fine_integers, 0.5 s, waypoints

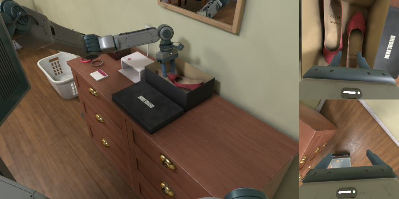R 725 -239 189, 0 0 -100, 0 -100 0, 110. L 557 629 95, 11 -21 -97, -65 -75 9, 49. Camera 603 -441 799, -11 77 -63, 99 11 -4
72500,-23905,18883,31392,8,-4,11000,55661,62887,9514,27899,-10247,2643,4879

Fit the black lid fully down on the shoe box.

72505,-23907,18875,31404,7,14,11000,50297,56454,15200,29023,-10520,4689,6678
